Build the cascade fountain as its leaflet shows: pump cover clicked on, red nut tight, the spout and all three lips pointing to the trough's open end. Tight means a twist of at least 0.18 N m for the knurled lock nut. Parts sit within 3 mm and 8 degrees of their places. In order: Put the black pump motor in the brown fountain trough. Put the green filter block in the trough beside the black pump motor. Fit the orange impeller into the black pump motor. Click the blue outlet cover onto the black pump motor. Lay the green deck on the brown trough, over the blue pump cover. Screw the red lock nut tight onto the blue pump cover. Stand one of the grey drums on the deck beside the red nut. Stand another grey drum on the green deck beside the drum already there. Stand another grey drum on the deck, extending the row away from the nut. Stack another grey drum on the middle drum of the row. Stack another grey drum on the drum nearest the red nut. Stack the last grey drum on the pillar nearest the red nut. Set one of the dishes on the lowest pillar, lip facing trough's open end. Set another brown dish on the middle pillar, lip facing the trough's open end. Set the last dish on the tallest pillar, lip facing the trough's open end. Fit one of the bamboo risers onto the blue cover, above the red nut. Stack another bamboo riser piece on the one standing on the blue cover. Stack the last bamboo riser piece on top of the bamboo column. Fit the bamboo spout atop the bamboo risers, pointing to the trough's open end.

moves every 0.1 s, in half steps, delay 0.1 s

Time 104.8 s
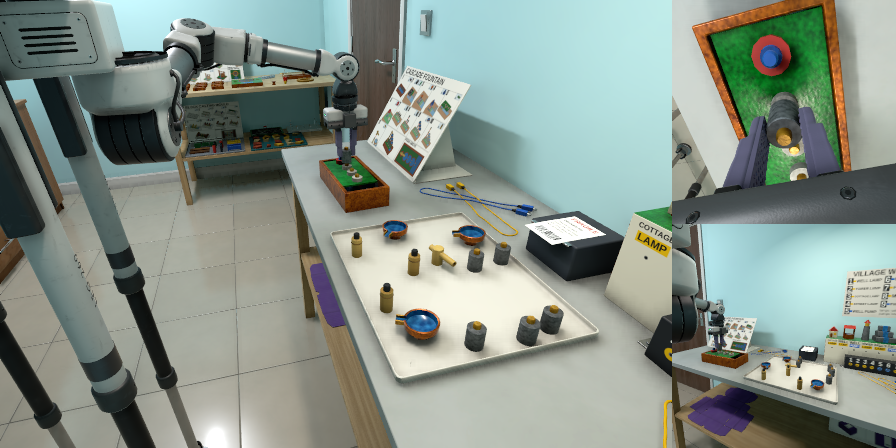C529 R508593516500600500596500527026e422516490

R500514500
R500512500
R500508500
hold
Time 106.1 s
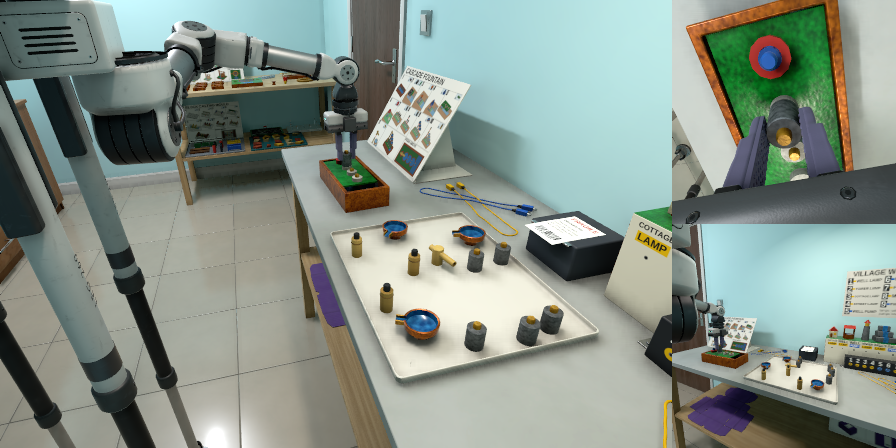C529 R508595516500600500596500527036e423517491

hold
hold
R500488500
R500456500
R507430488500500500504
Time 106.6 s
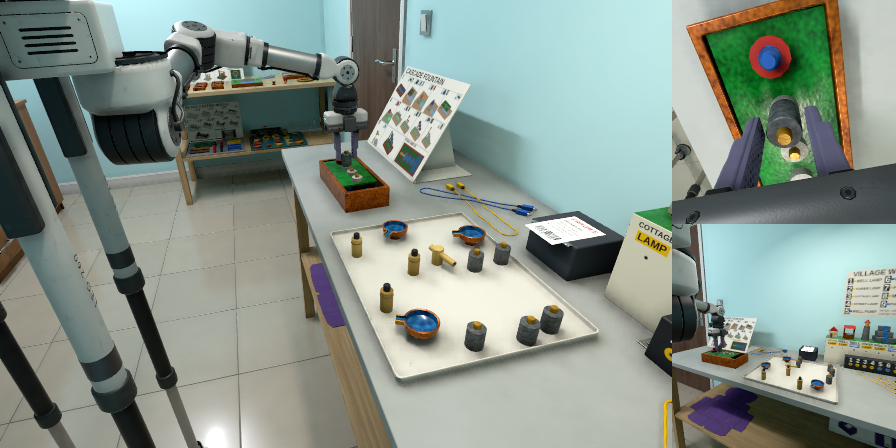C529 R508593516500600500596500527035e422515490

R524428457
R541448424e516488497
R553480400e528506502
R562508390e543506501
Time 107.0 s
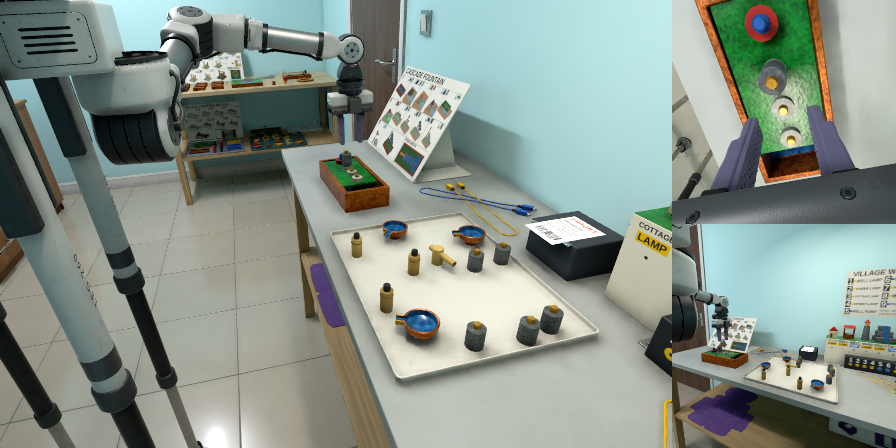C529 R512581508500600500596500527039e424511489

R565518383
R563520384
R563520384
R563518384
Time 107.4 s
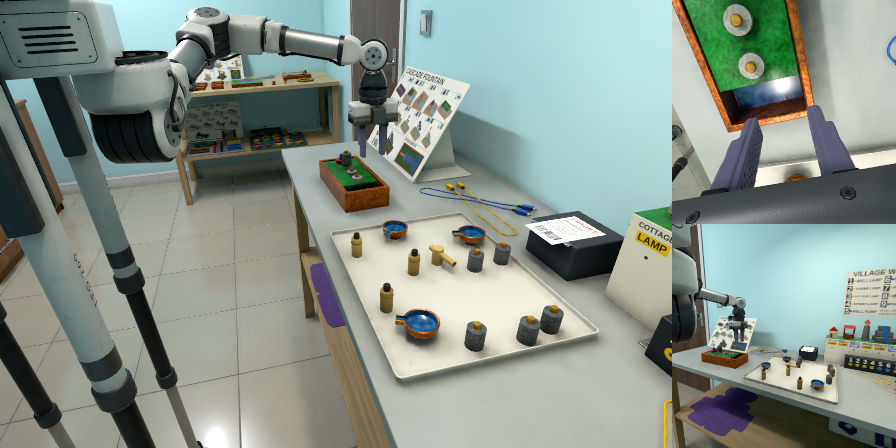C529 R525584483500600500596500527039e435511488

R563518384
R563518384
R563520384
R563518384
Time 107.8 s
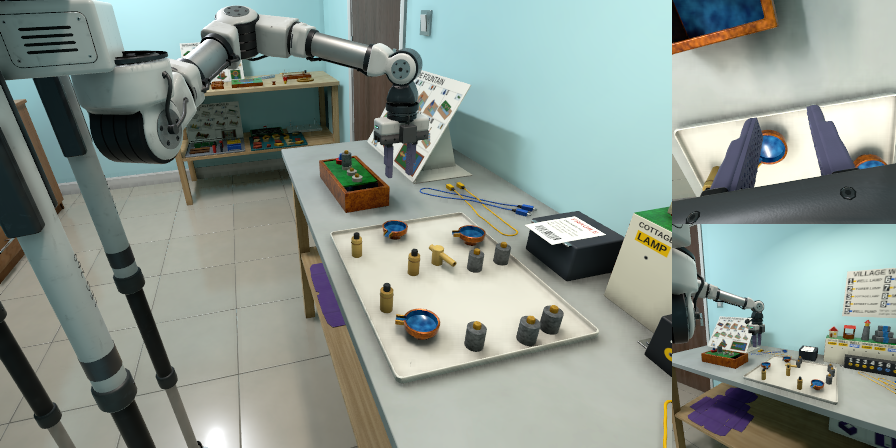C529 R540588455500600500596500527039e457512482

R563518384e592518460
R563518384
R563518384
R563518387
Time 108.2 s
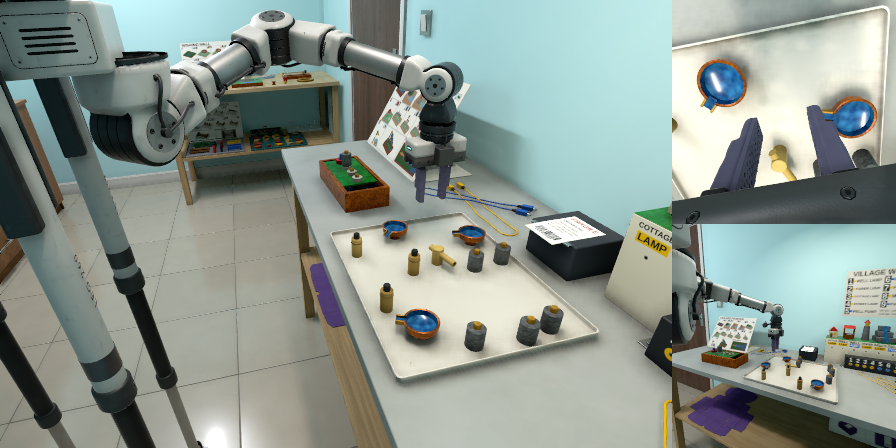C529 R553592430500600500596500527039e477515472

R559520393
R552522410
R536526433
R522524458
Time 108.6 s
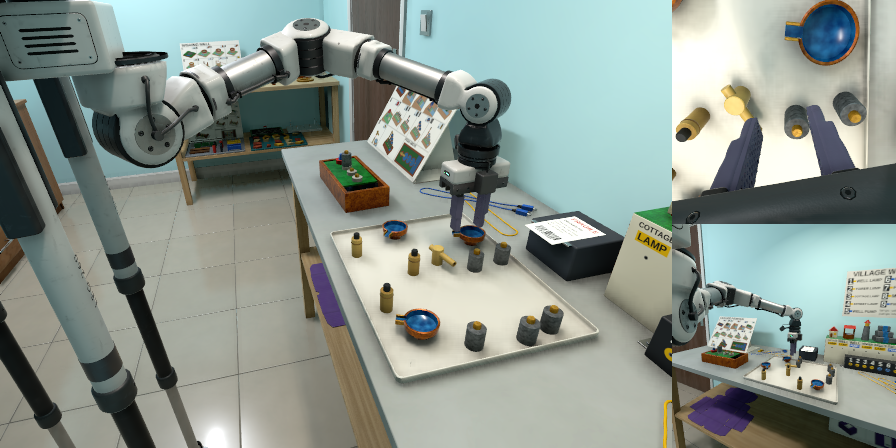C529 R564597409499600500596501527039e492520459

R511514481
hold
hold
hold
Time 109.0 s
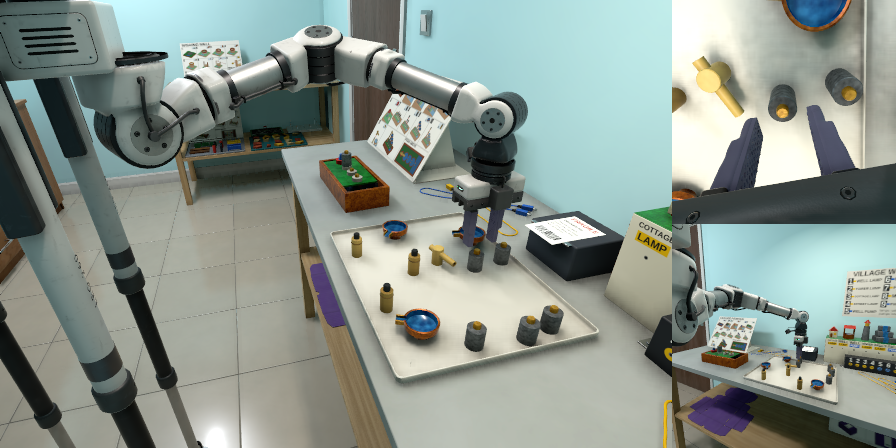C529 R566599405500600500596500527039e494521457

R500514500
R497532499
R497540499
R500538500
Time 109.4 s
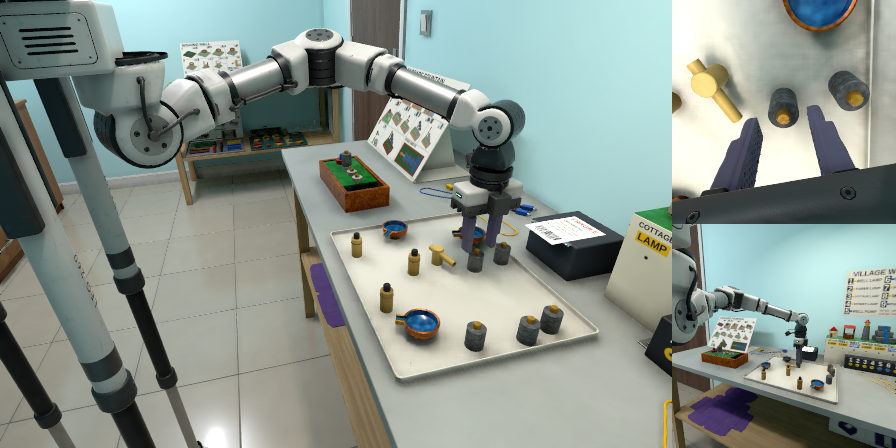C529 R566604405500600500596500527039e494522457

R500532500
R500522500
R500510500
hold
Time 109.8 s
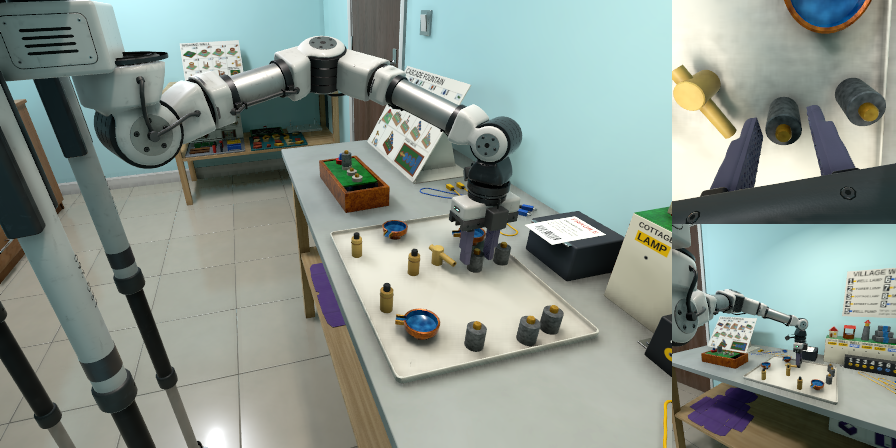C529 R566609405500600500596500527039e495526457

hold
R500500500502500499475
hold
R500500500
hold
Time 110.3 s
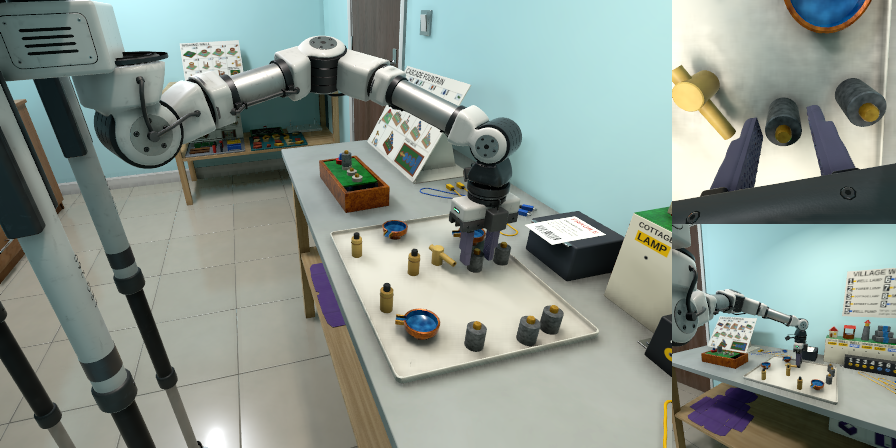C529 R566609405500600501596499527039e495526457

hold
hold
hold
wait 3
R489478519
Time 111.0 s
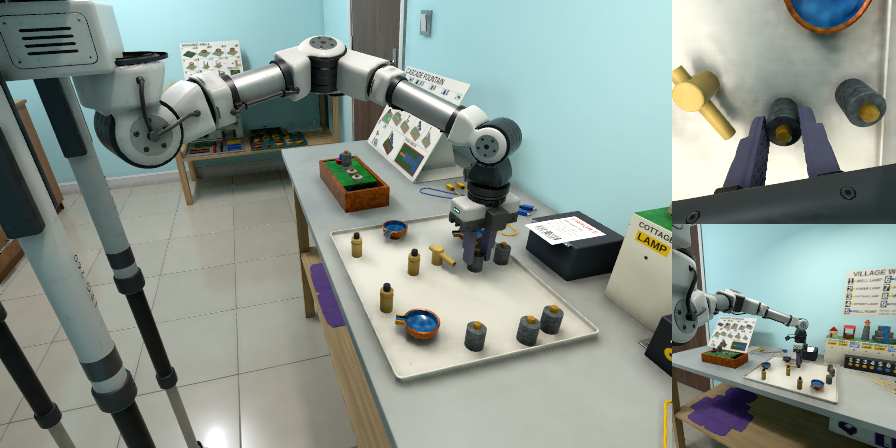C529 R566609405500600500596500527026e495526457

R476456543
R458450574
R444460594498500501500
R438470606e415480571
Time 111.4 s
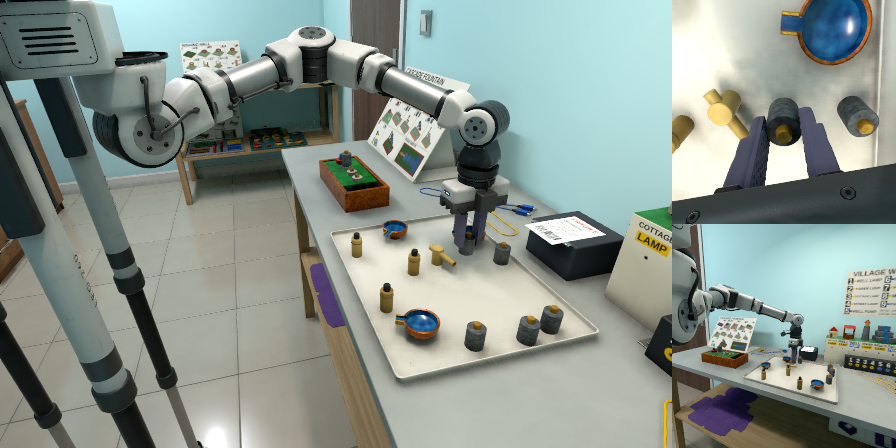C529 R560601416501600501596499527026e484519467

R437474609
R437476611
R437478611
R437478611
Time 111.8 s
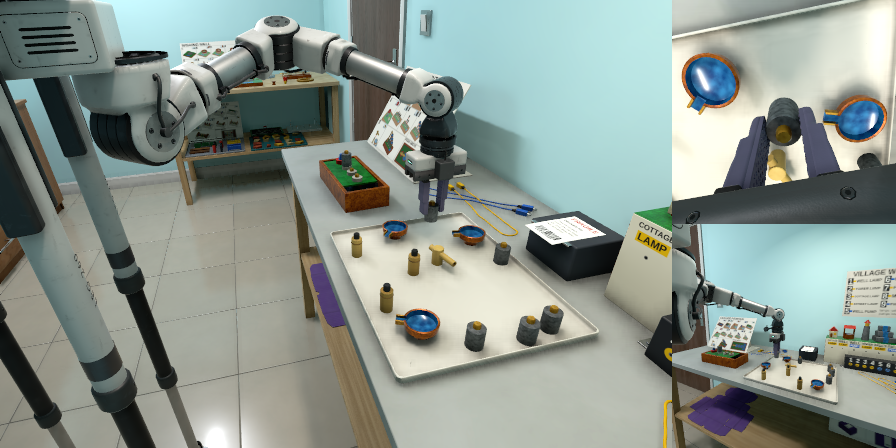C529 R547596440501600500596499527026e464515480

R436478610
R436476610
R437476609
R438476610
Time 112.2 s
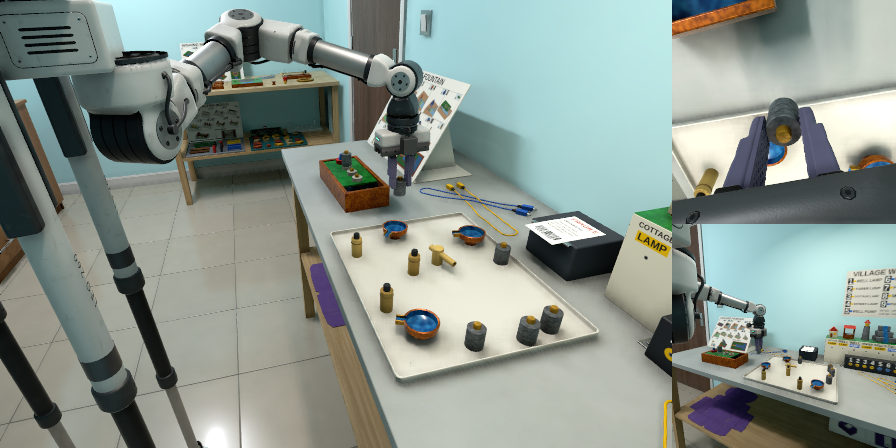C529 R534591464501600500596499527026e445512486

R437478611
R437480611e427504511
R437482609
R442492600
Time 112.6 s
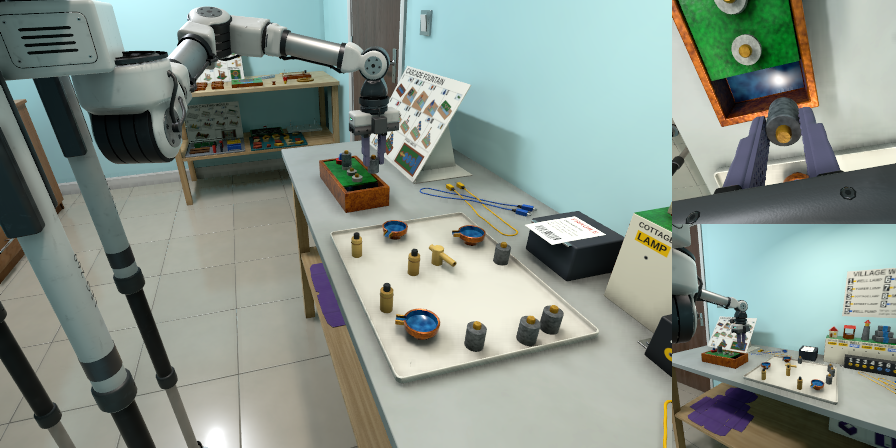C529 R521586488501600500596499527026e429512489

R451502586
R466516561
R480526537
R492520515
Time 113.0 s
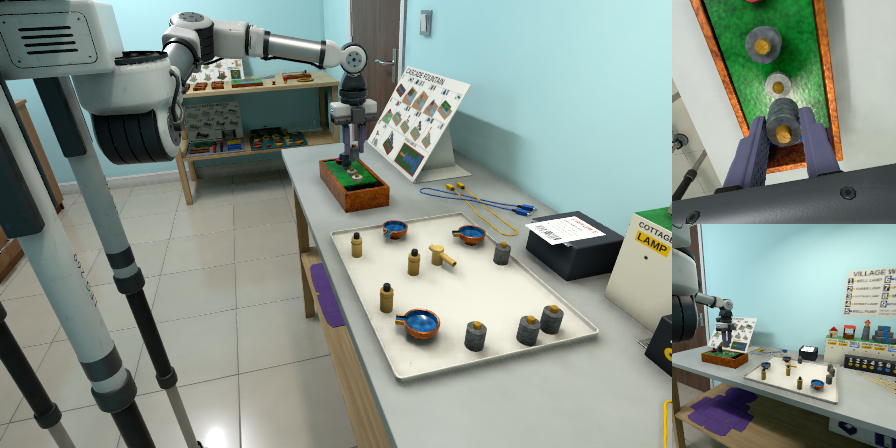C529 R512588504500600500596500527026e423514490

hold
R500500500
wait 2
R500502500
R500504500
